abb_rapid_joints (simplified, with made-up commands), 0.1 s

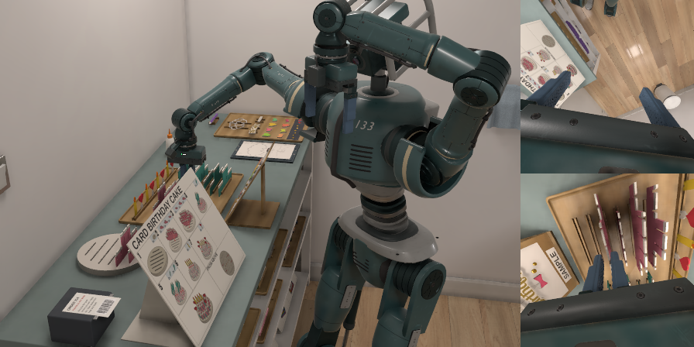R joints 56 102 -79 104 -89 68 -41, 288 -546 111, -1 0 -100, 69 -73 0, 13. L joints 160 35 -114 96 -34 106 -123, 314 161 540, 0 0 -100, 0 100 0, 110. Torso joints 481. Base. Camera 1125 1148 1001, -50 -76 -42, -84 55 -1
T_ROB_R: MoveAbsJ [55.9,102.3,-78.6,104.2,-88.7,67.6,-41.0], v10, fine, tool0;
T_ROB_R: g_MoveTo 12.9;
T_ROB_L: MoveAbsJ [159.6,35.3,-113.6,96.2,-33.8,105.8,-123.0], v10, fine, tool0;
T_ROB_L: g_MoveTo 110.0;
Set_torso [480.7];
Set_base [0.0,0.0,0.0];

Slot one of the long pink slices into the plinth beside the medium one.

T_ROB_R: MoveAbsJ [55.5,101.8,-79.0,103.8,-89.0,66.9,-40.9], v20, fine, tool0;
Set_base [-0.1,0.0,0.0];
